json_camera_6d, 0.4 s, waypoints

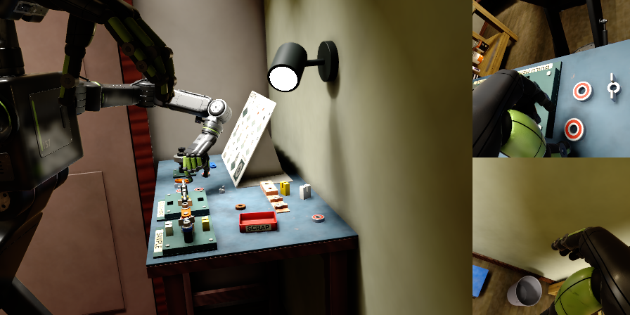R -137 -74 480, 7 96 26, 100 -5 -8, 96, tips 15 -12 123, 21 106 124, 4 106 125, -13 107 122, -28 104 102. L -124 60 1365, 9 97 24, 77 -22 60, 27, tips 15 -18 125, 15 -75 126, 7 -44 74, -10 -40 66, -22 -39 60. Base. Camera 459, -8 -96 -26
{"right": {"position": [-0.137, -0.074, 0.480], "rotation": [0.063, -0.264, 0.963, 0.996, -0.048, -0.078], "gripper": 0.096, "thumb": [0.015, -0.012, 0.123], "index": [0.021, 0.106, 0.124], "middle": [0.004, 0.106, 0.125], "ring": [-0.013, 0.107, 0.122], "little": [-0.028, 0.104, 0.102]}, "left": {"position": [-0.124, 0.060, 1.365], "rotation": [-0.637, -0.125, 0.760, 0.765, -0.222, 0.604], "gripper": 0.027, "thumb": [0.015, -0.018, 0.125], "index": [0.015, -0.075, 0.126], "middle": [0.007, -0.044, 0.074], "ring": [-0.010, -0.040, 0.066], "little": [-0.022, -0.039, 0.060]}, "base": [0.000, 0.000, 0.000]}

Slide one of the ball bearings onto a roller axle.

{"right": {"position": [-0.138, -0.074, 0.480], "rotation": [0.063, -0.265, 0.962, 0.996, -0.048, -0.078], "gripper": 0.096, "thumb": [0.015, -0.012, 0.123], "index": [0.021, 0.106, 0.124], "middle": [0.004, 0.106, 0.125], "ring": [-0.013, 0.107, 0.122], "little": [-0.028, 0.104, 0.102]}, "left": {"position": [-0.123, 0.101, 1.379], "rotation": [-0.641, -0.157, 0.751, 0.764, -0.226, 0.604], "gripper": 0.027, "thumb": [0.015, -0.018, 0.125], "index": [0.015, -0.075, 0.126], "middle": [0.007, -0.044, 0.073], "ring": [-0.010, -0.041, 0.065], "little": [-0.021, -0.040, 0.059]}, "base": [0.000, 0.000, 0.000]}
